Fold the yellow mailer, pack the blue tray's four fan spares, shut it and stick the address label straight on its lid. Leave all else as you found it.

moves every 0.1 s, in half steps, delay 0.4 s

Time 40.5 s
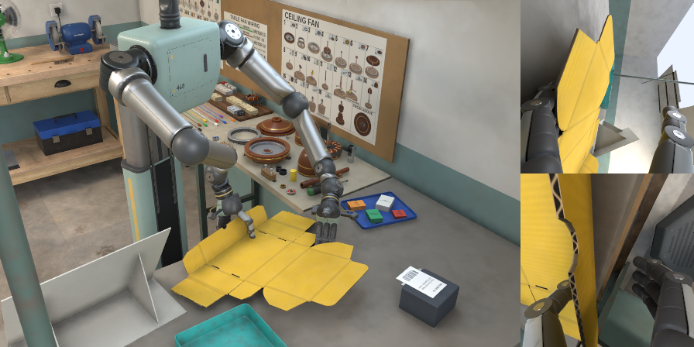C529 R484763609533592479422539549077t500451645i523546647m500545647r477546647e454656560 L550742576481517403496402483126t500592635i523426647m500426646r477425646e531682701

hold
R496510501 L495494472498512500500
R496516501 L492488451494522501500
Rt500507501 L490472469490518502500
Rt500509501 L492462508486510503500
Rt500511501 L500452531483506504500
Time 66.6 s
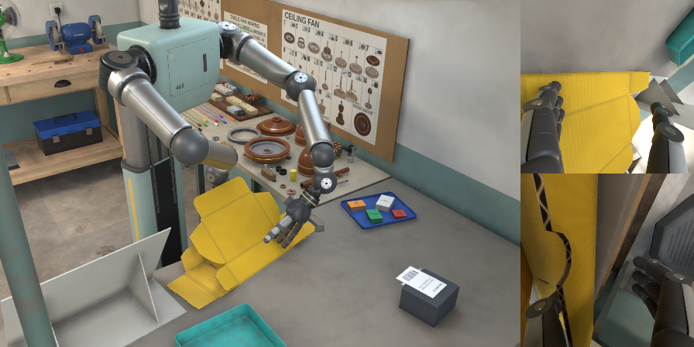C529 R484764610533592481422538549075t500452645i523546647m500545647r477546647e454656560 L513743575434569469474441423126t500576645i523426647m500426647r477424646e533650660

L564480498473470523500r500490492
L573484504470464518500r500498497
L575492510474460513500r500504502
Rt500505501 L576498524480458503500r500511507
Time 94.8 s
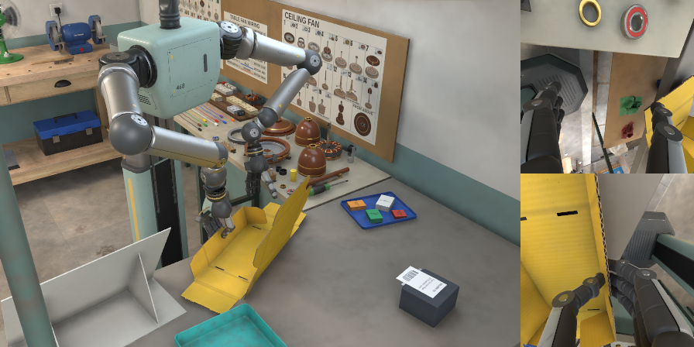C529 R469745588504599512413498549000t500490645i523504646m500505646r477505647e422635534 L502761670521593470554463424126t500576645i523426647m500426647r477426647e544655738

L507512440484500487500e469554493
R504502509500498500500 L501492446488502493500e475536500
R508508515495498503500 L493474465492504494500t500502499e485518512
R505512511488498509500 L496460483e487508520
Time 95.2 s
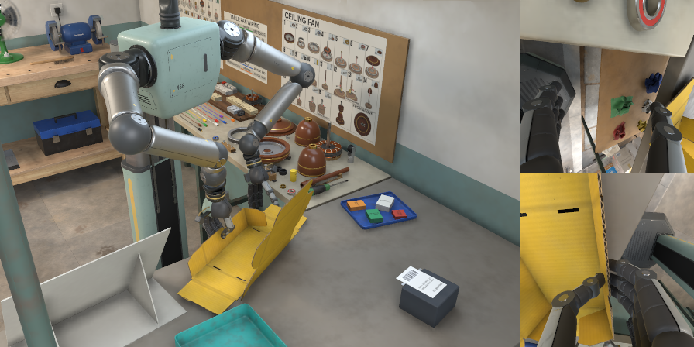C529 R469746587504599511413498549000t500490645i523504646m500505646r477505647e422635534 L505769664530586459550449430126t500574646i523426647m500426647r477426647e537668737

R504512509486498510500 L492450485498502499500e494500516
R502512508489500507500i500485493m500488495r500490495 L494446485498514499500
R499510504 L502444485500534498500t500502499
R496508501i500484492r500491496 L504458491500532498500
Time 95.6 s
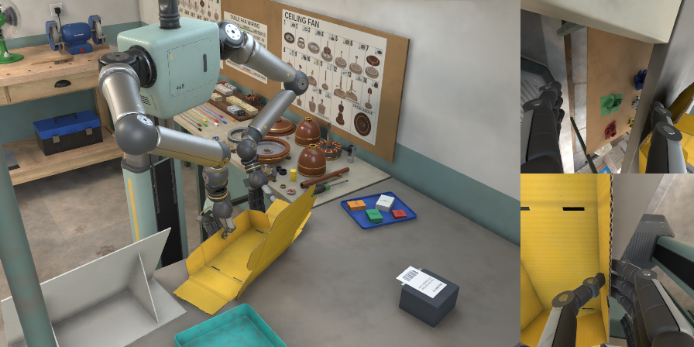C529 R470747588500600507413497549000t500490645i523506647m500505646r477503646e429636537 L505765655533582454548443433126t500575645i523426647m500426647r477426647e533673739

L500482498500516500500
Lt500502499
Ri500483491
Lt500501499m500501500r500501500
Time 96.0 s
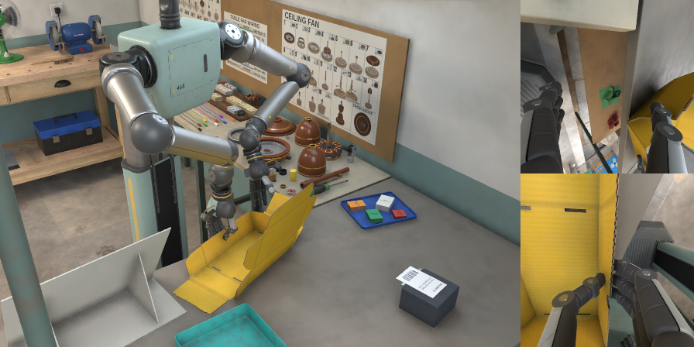C529 R471749590498600503413497549000t500490644i523507648m500505647r477502646e434637539 L506754653526582448535442426126t500575645i523426647m500426647r477426647e536664745

L506486490498518499500t500496500i500504500m500504500r500504500
R498506499 L516464475498544499500t500493500i500507500m500507500r500507500
R501508496501498504500 L519456462496554499500t500490500i500510500m500510500r500509500
R504508493505498511500 L515458453491546498500t500490499i500510499m500510499r500510499
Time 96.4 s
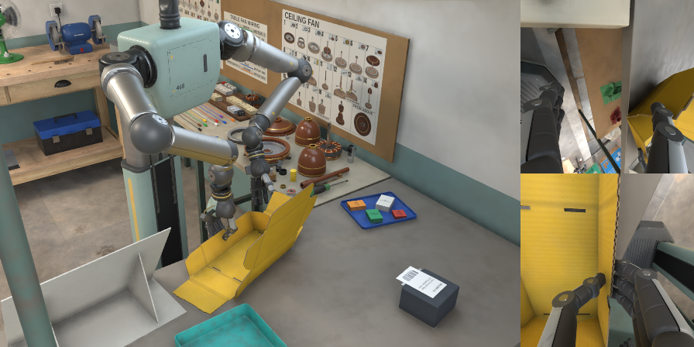C529 R470749590498600503413497549000t500490644i523507648m500505647r477503646e434637539 L505754652524582448534442426126t500576645i523426647m500426647r477426647e537663745

R510508489508500516500t500519491i500481490m500487494r500491496 L510466442487542499500t500491499i500510499m500511499r500511499
R514508488511500518500 L512474435484544500500t500493500i500510500m500510500r500511500
R514510488511500518500 L512482433484546502500t500495500i500510500m500511500r500511500
R514510488508500516500t500520490i500485493m500487494r500490495 L510486434483546504500t500495500i500511500m500511500r500511500e522488449
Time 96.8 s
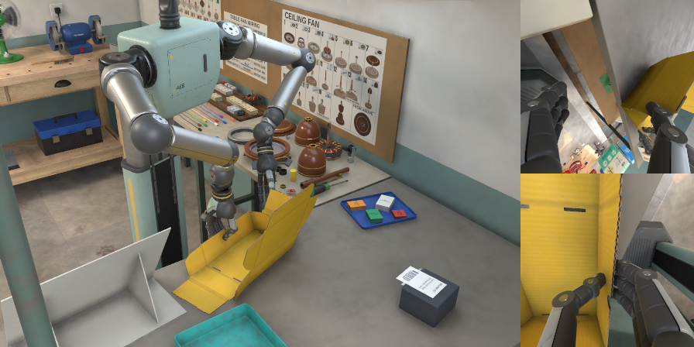C529 R471749589495600504413493549000t500491644i523508648m500505647r477503646e434637539 L509746645507579439507438422110t500565645i523437647m500437647r477436647e541652747

R508512492507498511500 L507490436484542504500t500494500i500511500m500512500r500512500
L505494445487538505500t500493499i500510500m500505500r500505500
R498510500 L500494452489532505500t500492499i500505500m500505500r500505500
L498498459491528504500t500492500i500504500m500504500r500503500
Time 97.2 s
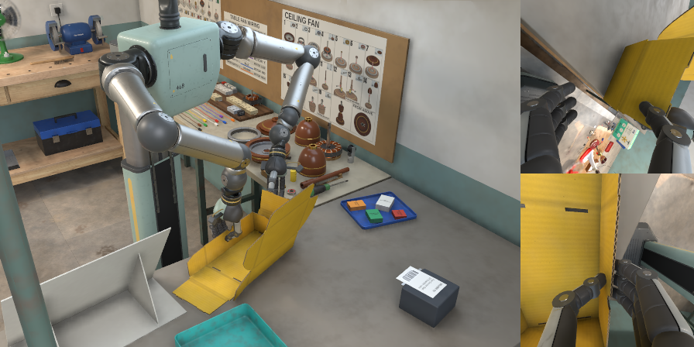C529 R474749587482598512415478548000t500491644i523508648m500506647r477503646e439637542 L511742630483570431483429432089t500556646i523449647m500450647r477450646e546649739

L496500468493520504500t500502500i500501500m500501500r500501500
L491500473495508503500t500496500i500505499m500505500r500505500
L486500477t500487499i500509499m500509499r500510499
L485502481t500480498i500512499m500512499r500513499
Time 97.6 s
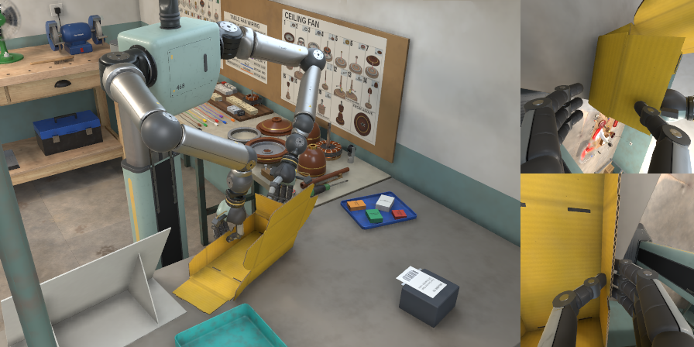C529 R474749587480597513415476547000t500492644i523509648m500506647r477503646e440637542 L512741619463563432470422445074t500548645i523457647m500457647r477457646e549649728

L487504483t500482498i500508499m500508499r500508499
L490504484t500504501i500494501m500494501r500494501
L488502485t500511501
L488502485503500497500t500515502
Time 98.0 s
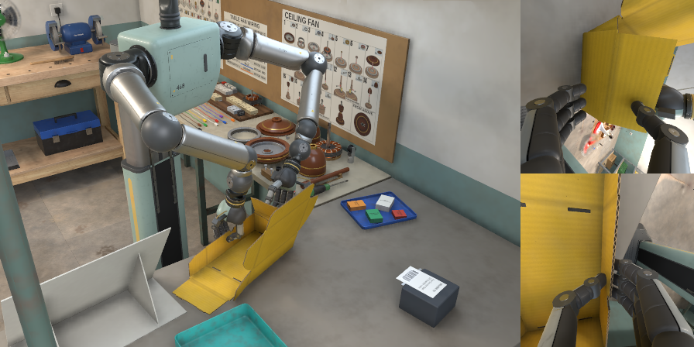C529 R474749587480597513415476547000t500492644i523509648m500506647r477503646e440637542 L510741615459560431469420449062t500543645i523463646m500463646r477463646e549650724

L488502486509500494500t500512501
L491500488516500490500t500509500
L491500488523500486500r500499500
L491498490530500482500
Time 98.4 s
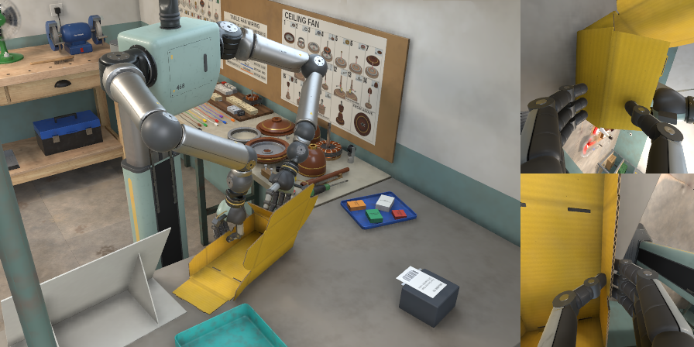C529 R474749587480597513415476547000t500492644i523509648m500506647r477503646e440637542 L508742611459560431469420448059t500538645i523461647m500461647r477461647e549652721

L492502492534500479500t500502500
L492508492532500479500t500501500
L494510493523500486500t500498500
L497506497513500493500t500497500
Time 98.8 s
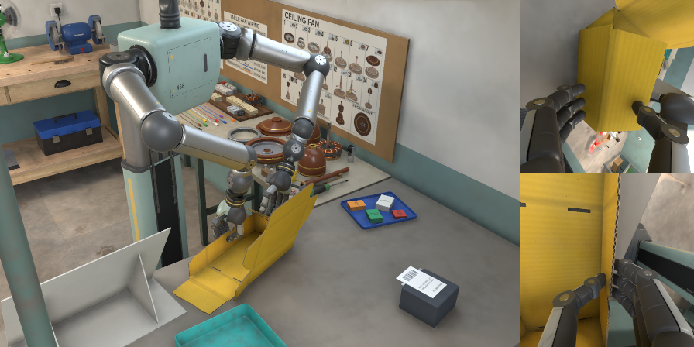C529 R474749587480597513415476547000t500492644i523509648m500506647r477503646e440637542 L507742609466574443462433436070t500547645i523460647m500459647r477459647e551648712

Lt500496500
hold
Rt500516492i500489495m500491496r500494498 Lt500495501
Rt500489500i500506500m500505500r500506500
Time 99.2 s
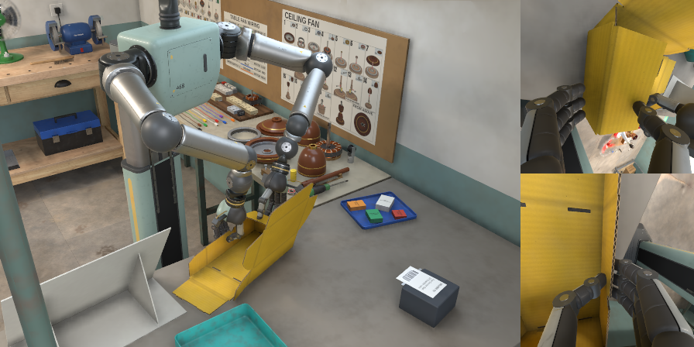C529 R474749587480597513415476547000t500492644i523509648m500506647r477503646e440637542 L506744608473585455456448427070t500547645i523460647m500459647r477459647e551644701

Rt500483504i500511503m500508501r500509502 Lt500494501
Rt500480505i500513503m500513504r500513504 Lt500494500
R498502500498500500500t500480504i500513503m500513504r500513504 Lt500494500
Rt500480502i500514502m500513503r500513503 Lt500494500
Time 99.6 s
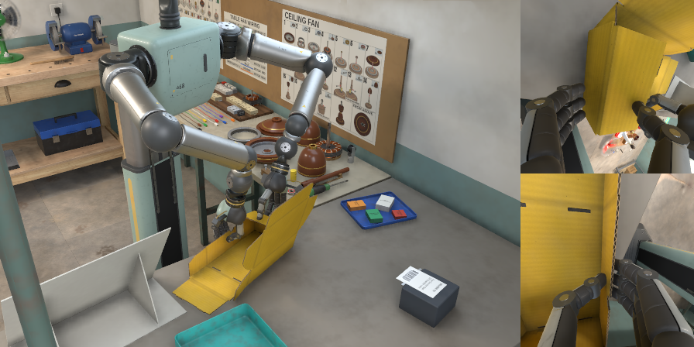C529 R474749587480597513415476547000t500491643i523510648m500507647r477505646e440637542 L506743608473586456456448427069t500546645i523460647m500459647r477459647e551644700

Rt500479501i500514502m500514502r500513503
Rt500479500i500514501m500514502r500514502
Rt500479498i500514500m500514501r500514501 Lt500496499
Rt500479497i500514500m500514500r500514501
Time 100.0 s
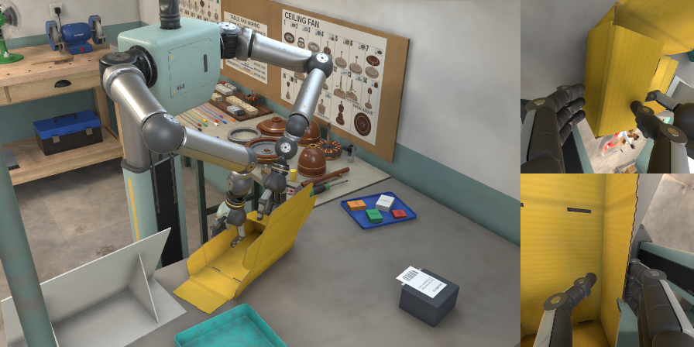C529 R474750587480597513415476547030t500472648i523523651m500520651r477517650e440638542 L506744608473586456456448427067t500544645i523460647m500459647r477459647e551644700

Rt500479496i500514499m500514500r500514500
Rt500482496i500514499m500514500r500514500
Rt500485496i500514498m500514499r500514499
Rt500490497i500507499m500508499r500508499 Lt500498500
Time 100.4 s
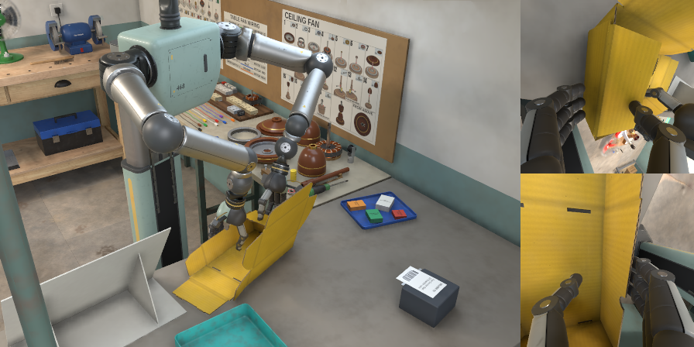C529 R474750587480597512415476547074t500446647i523542652m500538653r477535652e440638542 L506744608473586456456448427065t500542645i523460647m500459647r477459647e551644700

R494498491500502498500i500506499m500506499r500506499
R483496473497504495500t500496499i500506499m500506499r500506499
R476496463494504493500t500497499i500506499m500506499r500506499 Lt500499500
R476496461494504493500t500497499i500506499m500506499r500506499e462484479
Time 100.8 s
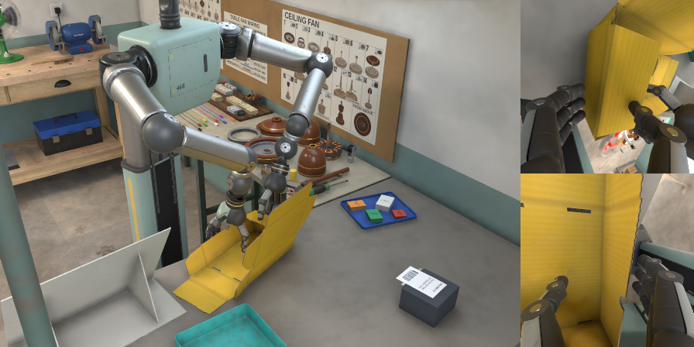C529 R474750587480597512415476547107t500428643i523557651m500553652r477551652e440638542 L506744608474586456456449427064t500541645i523460647m500459647r477459647e551644700

R477494458496506493500t500497499i500506498m500506499r500506499e460484479 Le500496494
R478494460496506491500i500506498m500506498r500506498 Lt500499500
R476494461494504493500t500498499i500506498m500506498r500506498
R478494460494504493500t500498499i500506498m500506498r500506498
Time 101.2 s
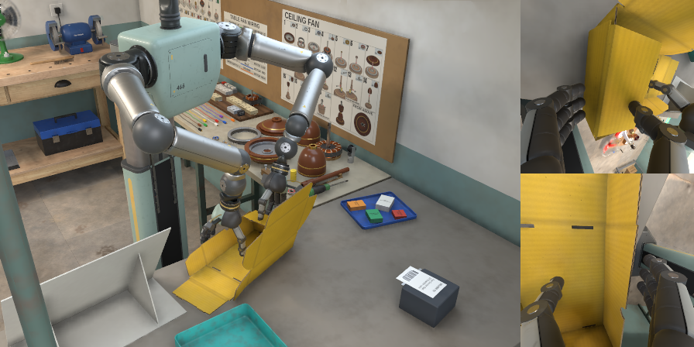C529 R470750580484598510416481551117t500425642i523563650m500560651r477557651e433635538 L506744608474586456456449426065t500541645i523460647m500459647r477459647e551644700

R478494460494506493500t500498499i500506498m500506498r500506498 Lt500500501
R476496463494506493500i500506498m500506498r500506498
R478496460494506491500i500506498m500506498r500506498
R478494462494504491500t500498500i500506498m500506498r500506498 Lt500499500
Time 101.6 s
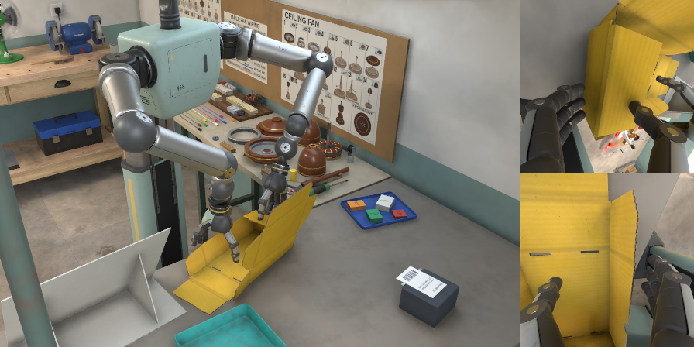C529 R466748570490599507417488554126t500423641i523570648m500566649r477563649e422633534 L506744608474586456456449426065t500542645i523460647m500459647r477459647e551643700

R478494460494504493500t500498500i500506498m500506498r500506498
R478494460494506493500t500498499i500506497m500506497r500506498
R483496473497504495500t500497498i500506497m500506497r500506498e470488495
R491498490t500496498i500506497m500506497r500506497e491490498
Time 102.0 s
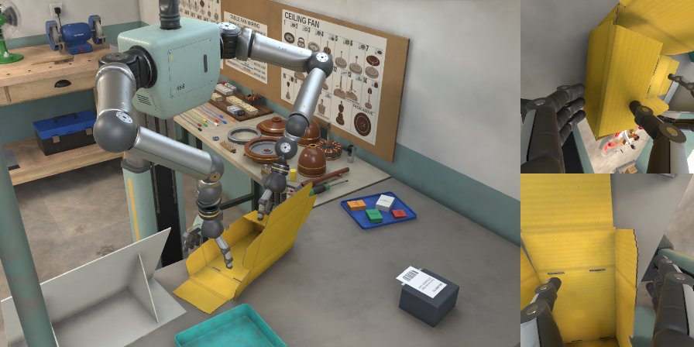C529 R461748561497600503419496558126t500421641i523577646m500573647r477570647e411631531 L506744608474586456456449426066t500543645i523460647m500459647r477459647e551643700

Rt500496498i500506497m500506497r500506497e504500501
Rt500496498i500506496m500506497r500506497
R500498502t500495498i500505497m500506497r500506497
Rt500495498i500505497m500506497r500506497
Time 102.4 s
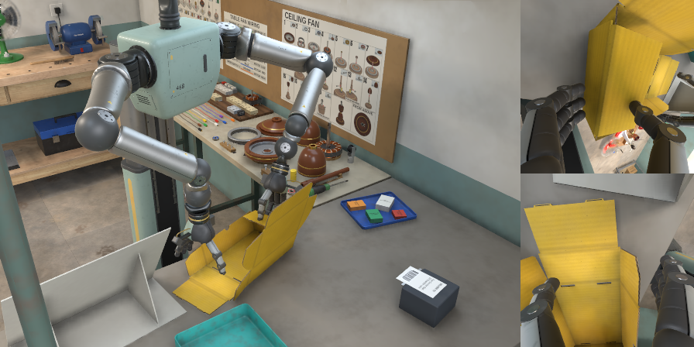C529 R458747555500600500420500560126t500419639i523584642m500580644r477577644e404629530 L506744608474586456456449426065t500542645i523460647m500459647r477459647e551643700

Rt500496498i500504497m500505497r500505497
Rt500495497i500504497m500505497r500506497
Rt500492494i500506495m500508494r500510494
Rt500488490i500508493m500511491r500513491
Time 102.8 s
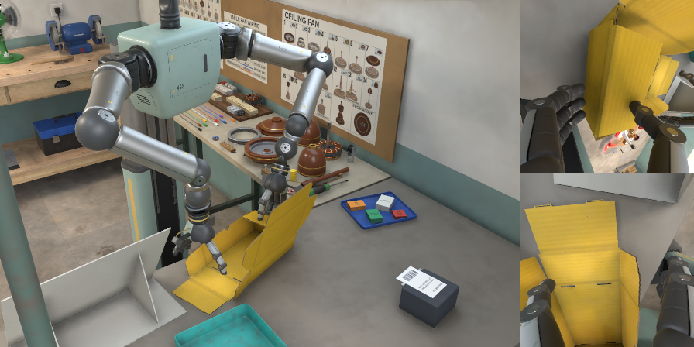C529 R458747555500600500420500560126t500413637i523592638m500587640r477584641e404630530 L506744608474586456456449426066t500543645i523460647m500459647r477459647e551643700

Rt500489490i500509491m500510491r500513490
Rr500509493
hold
Rt500497498
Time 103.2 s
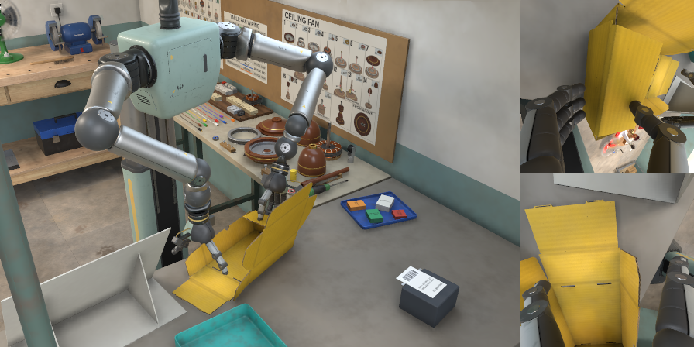C529 R458747555500600500420500560126t500406632i523595636m500595635r477594635e404629530 L506744608474586456456449426066t500543645i523460647m500459647r477459647e551643700

Rm500502499 Lt500500499
R504498499
R516494492
R529488484500500502500 Lt500499500
R536486480503500503500
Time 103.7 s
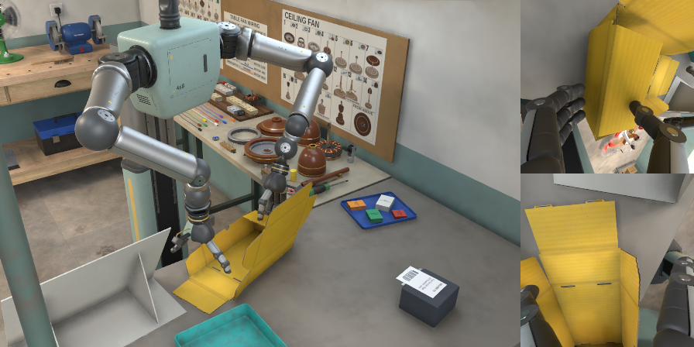C529 R458747555500600500420500560126t500398625i523598633m500601630r477603628e404630530 L506744608474586456456449426066t500543645i523460647m500459647r477459647e551643700

R536488480
R536494478
R530498480
R516500490
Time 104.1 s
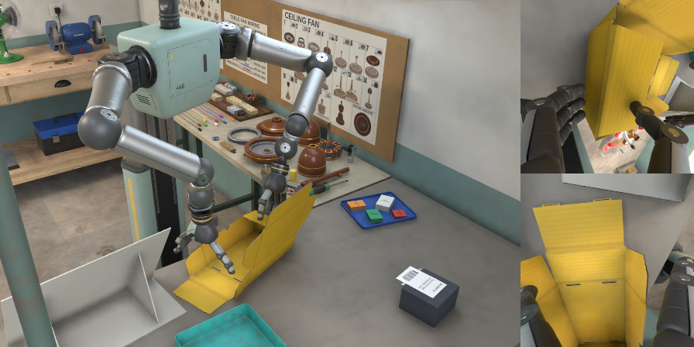C529 R462746552499600501420499560126t500397625i523598633m500603629r477603628e409629530 L506744608474586456456449426066t500543644i523460647m500459647r477459647e551643700

hold
R500498502500500500500 Lt500498501
hold
hold
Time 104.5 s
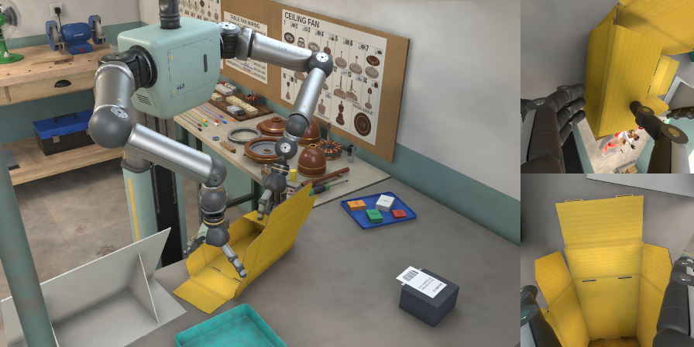C529 R470745548499600502420498560126t500397625i523598633m500603629r477603628e413629531 L506744608474586456456449426066t500543644i523460647m500459647r477459647e551643700

R497504503
R497510503
R496510501
R499508502
R499504502
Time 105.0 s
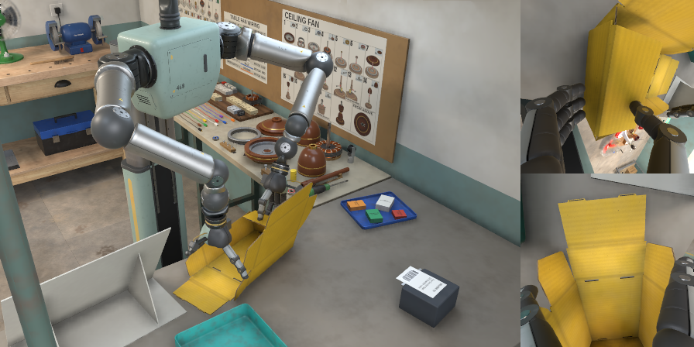C529 R470745547498600502420498560126t500397625i523598633m500603629r477603628e413629531 L506744608474586456456449426066t500543645i523460647m500459647r477459647e551643700

R499502502
Rt500501500
hold
Ri500500499r500499501
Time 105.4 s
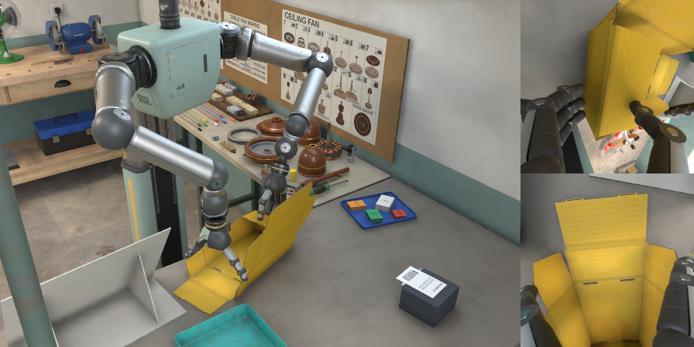C529 R470747548498600502420498560126t500397625i523598633m500603629r477603628e414630531 L506744608474586456456449426066t500543645i523460647m500459647r477459647e551643700

Ri500505495
Rt500502502i500503496m500498501r500497502
Rt500505505i500499498m500494504r500493505
Rt500509508i500495501m500490506r500489507
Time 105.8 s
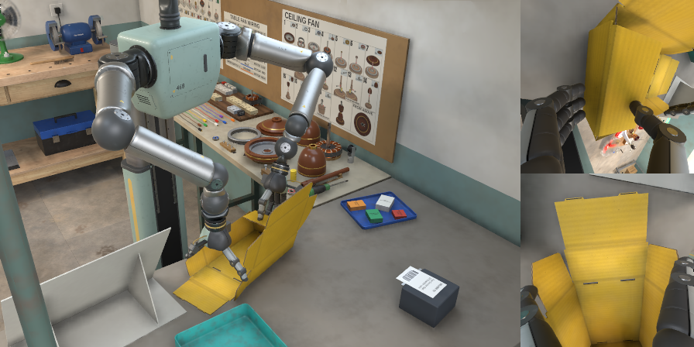C529 R470747547499600502420498560126t500398625i523597634m500603629r477603628e414630531 L506744608474586456456449426066t500543645i523460647m500459647r477459647e551643700

Rt500512510i500491503m500488507r500487508
Rt500512510i500493503m500487508r500487508
Rt500513510i500497501m500493505r500487508 Lt500498500
R499508502t500512509i500496503m500502499r500501499 Lt500498499
R495506503t500503502i500499500m500501499r500501499
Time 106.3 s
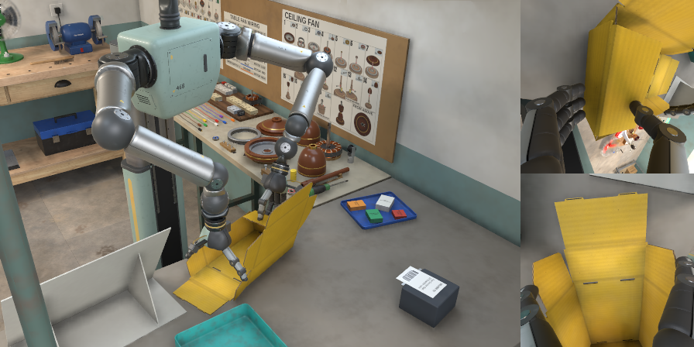C529 R470747548498600502420497560126t500399627i523593635m500598632r477599631e413630531 L506744608474586456456449426066t500543645i523460647m500459647r477459647e551643700

R493504506t500505503i500499501m500500499r500501500
R493502506t500505504i500498501m500497502r500497502
R495500505t500506504
R495500503m500498501
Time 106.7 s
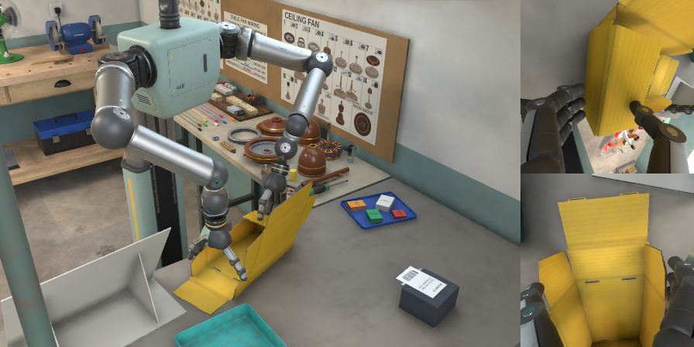C529 R471746547500600501420499561126t500403631i523588638m500592635r477593634e413630531 L506744608474586456456449426066t500543645i523460647m500459647r477459647e551643700

R495500503t500506504
Ri500499501
R497500505
Rt500506505i500499501m500499501r500498501 Lt500499501
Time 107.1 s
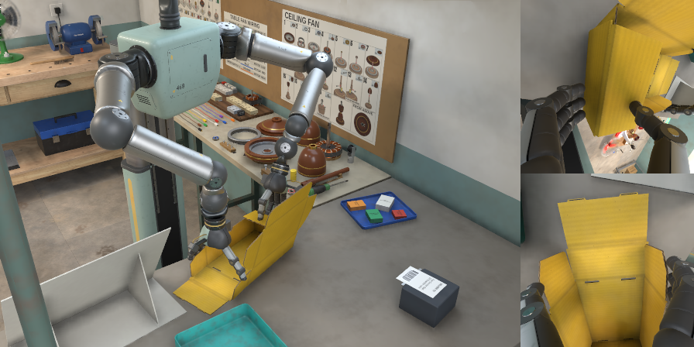C529 R470746547500600501420499561126t500403630i523587638m500591636r477593635e413629531 L506744608474586456456449426065t500542644i523460647m500459647r477459647e551643700

R495500505t500507505
Rt500508505i500498501m500498501r500497501
Rt500509506i500497502m500497502r500497502
R497500503t500509506r500497502
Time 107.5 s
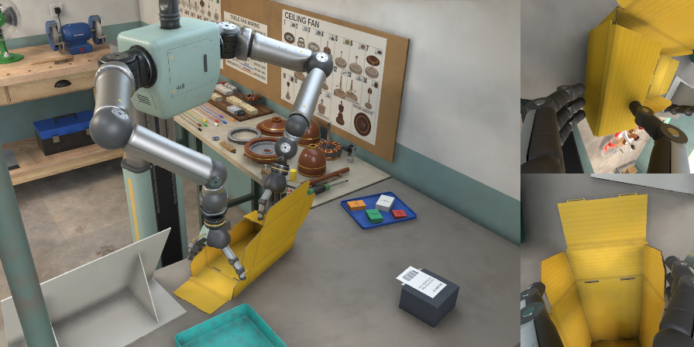C529 R470746548500600501420499561126t500404631i523586639m500590636r477592635e412629531 L506744608474586456456449426065t500542644i523460647m500459647r477459647e551643700

Rt500509506i500497502m500497502r500497502
R495502505t500510506i500497501
Rt500511506i500497501m500497501r500496502
Rt500511506i500497501m500497501
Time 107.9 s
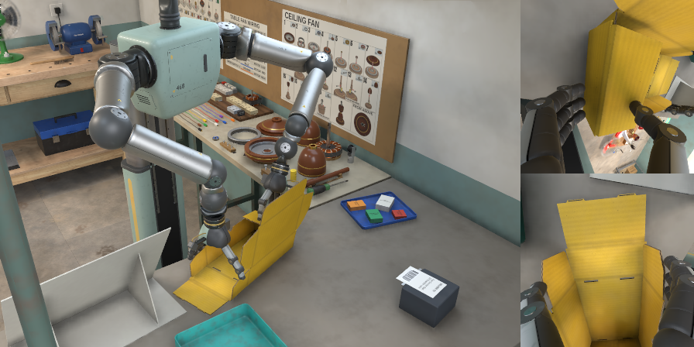C529 R470745548500600501420499561126t500406632i523584640m500588637r477590636e412629531 L506744608474586456456449426066t500543645i523460647m500459647r477459647e551643700

Rt500510506
R497504503t500509506m500498501r500497502
Rt500510506i500498501
Rt500511506m500498501
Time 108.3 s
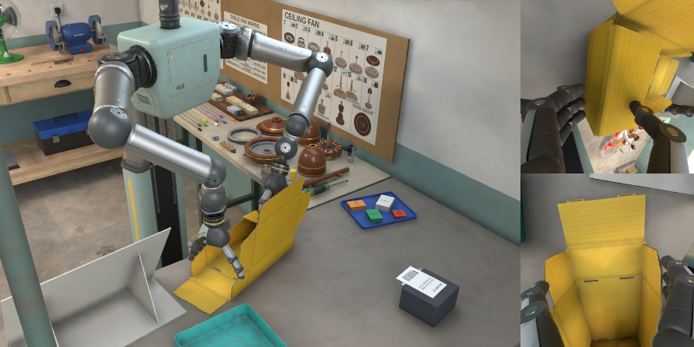C529 R469745548500600500420500561126t500409634i523581642m500585639r477588637e412629531 L506744608474586456456449426066t500543645i523460647m500459647r477459647e551643700

Ri500498502m500497502r500496502
Rt500511506i500498501
Rt500508505i500499501m500499501r500498501 Lt500498500
Ri500499501m500499501r500497502 Lt500498499
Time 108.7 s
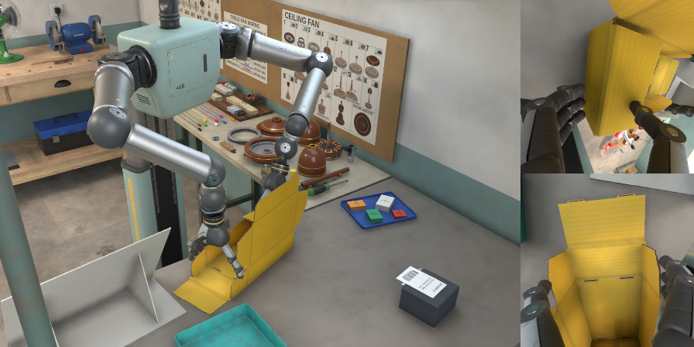C529 R469745548501600500420500561126t500411635i523579642m500584639r477586638e411629531 L506744608474586456456449426066t500543645i523460647m500459647r477459647e551643700

Rt500503502i500498501m500498501r500495503
Ri500497502m500497502r500494504 Li500502500m500502500r500502500
L500502494501510498500t500495500i500504500m500505500r500505500
Rt500500501i500499501r500496502 L502504485503518497500t500494500i500503500m500503500r500503500
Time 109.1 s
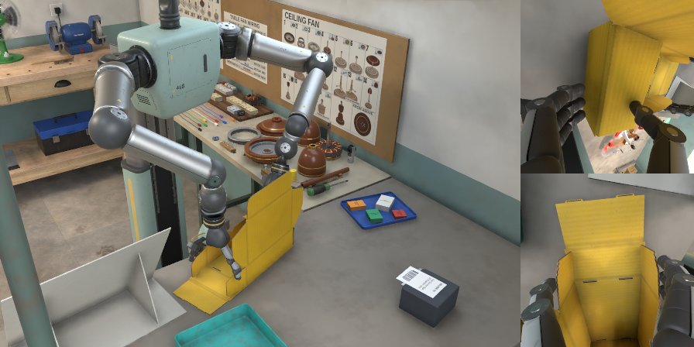C529 R469746548499600501420498561126t500418640i523578643m500582641r477584639e412629531 L506744608474586456456449426066t500543645i523460647m500459647r477459647e551643700

Rt500499500m500500501r500499501 L500510485511512493500t500486499i500506499m500506499r500506499
Rt500498500r500499501 L499516490515504488500t500480496i500510498m500509498r500510498
Rr500498501 L498520492515500488500t500483497i500509499r500509499
Rm500499501r500497502 L500518494512500491500t500504501i500498501m500498501r500498501
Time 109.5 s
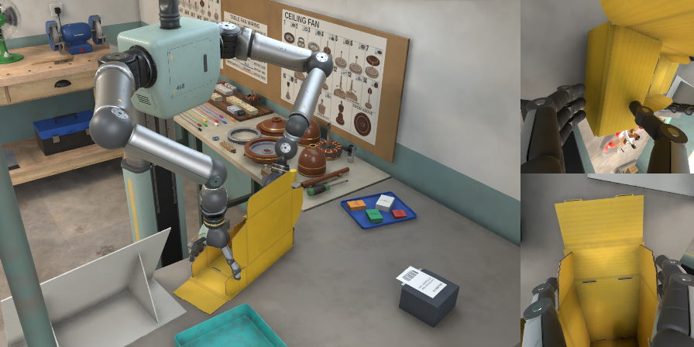C529 R469745548498600502420498560126t500419641i523576645m500580642r477582641e412629531 L506744607472586458452449428062t500541645i523462647m500462647r477462647e551643696

Rt500501501i500499501 L499512496507500496500t500511502i500494501m500495501r500495501
Lt500513502i500493501m500494501r500494501
Rr500498501 Lt500510501i500497500m500498500r500497500
Lt500506501r500499500
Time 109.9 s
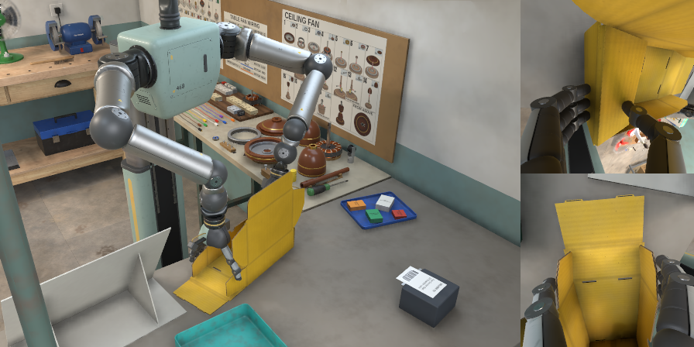C529 R469745548498600502420498560126t500416640i523576645m500580643r477582642e413629531 L506748604477592468446460426041t500528643i523469646m500469645r477469645e549642686

Li500501500
Rt500501500 Lt500501501
Lt500499500
Rr500499501 L500504502501500498500t500501500i500503500m500503500r500503500
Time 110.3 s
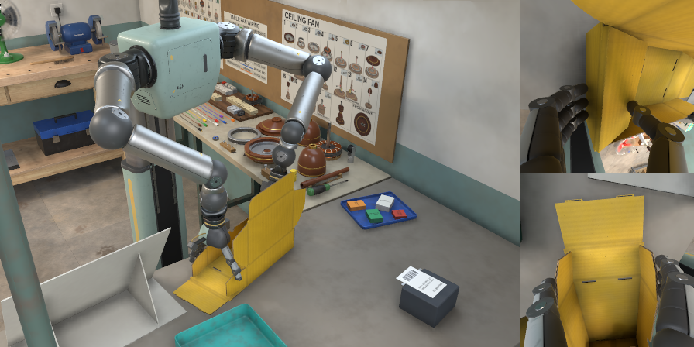C529 R469745548498600502420498560126t500415640i523576646m500580643r477582642e412629531 L506749604478593469446462425059t500541645i523463647m500464646r477463647e548642685

L502512501i500505500m500505500r500505500
L502516501503500497500t500500499i500505500r500505500
Ri500501500 L502518501505500497500t500500499i500505500m500505500r500505500
L500516502505500497500i500505500m500505500r500505500
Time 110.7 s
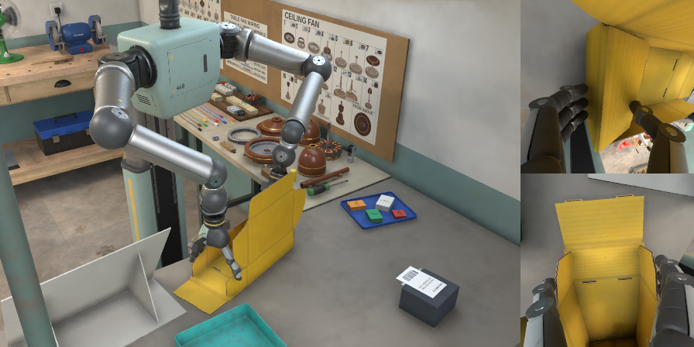C529 R469745548498600502420498560126t500416640i523576646m500580643r477582642e412629531 L506749604478593469446462425061t500543646i523464647m500464646r477463647e548642684

Rr500499500 L499514502505500495500i500505500m500505500r500505500
L500512502507500494500i500506500m500505500r500501500
Ri500499500 L500510502509500494500t500498501i500501500m500499500
L499508502507500496500t500493500i500501499m500501500r500502499
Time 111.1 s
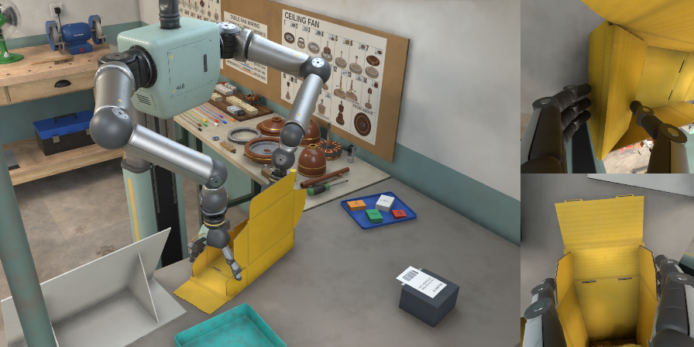C529 R469746548498600502420497560126t500415640i523577646m500580643r477583642e413629531 L507752604480594472445466424057t500544645i523469647m500469646r477469647e547644682

L501506504505500497500
L501506506503500497500i500502499m500503499r500503499
L501504506503500497500t500495500i500503500r500503500
L502504508505500497500t500495500i500503500m500503500r500503500
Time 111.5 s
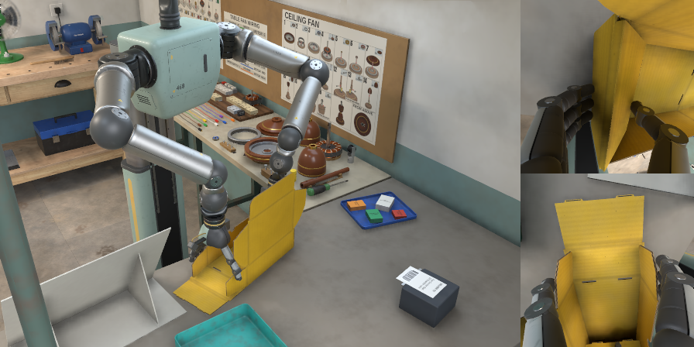C529 R469746548498600502420497560126t500416640i523576646m500580643r477583642e413629531 L507755604484596477444472422054t500544645i523473647m500472647r477471647e545644678

Li500503500m500503500r500503500
L501502506503500497500t500495500i500503500m500503500r500503500
Li500503500m500503500r500503500
L501500504t500495499i500503500
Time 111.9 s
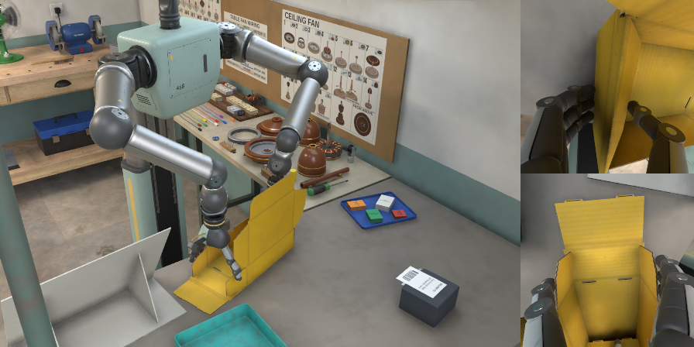C529 R469746548498600502420498560126t500416640i523576645m500580643r477583642e412629531 L508756605486597480443475422046t500538645i523475646m500474646r477474646e544644676

L499498502t500495499i500503500m500503500r500503500
L501498504t500494499i500503500m500503500r500503500
L501498506t500493499i500504499
L503498505t500492499i500504499m500504499r500504499
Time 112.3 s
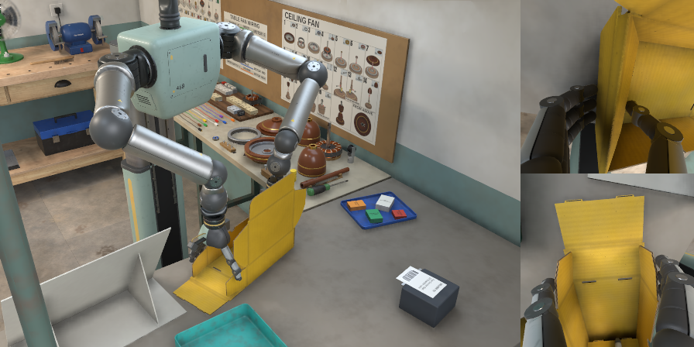C529 R469746548498600502420498560126t500416640i523576645m500580643r477583642e412629531 L508756605487598482443478421041t500536645i523478646m500477646r477477646e544644675

L504498507t500492499i500505499m500504499r500505499
Lt500492499i500505499m500505499r500505499
Lt500491498i500506499m500505499r500506499
Lt500491498i500506499m500506499r500506499
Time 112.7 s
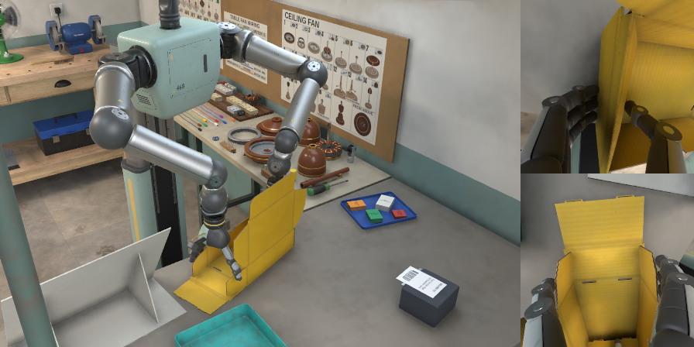C529 R469746548498600502420498560126t500416640i523576646m500580643r477583642e413629531 L508757606487598482443478421036t500533644i523480646m500480646r477479646e544644675

Lt500490498i500506499m500506499r500506499
Lt500491498i500507499m500506499r500507499
Lt500491498i500508499m500507499r500507499
Lt500490497i500508498m500508498r500508498
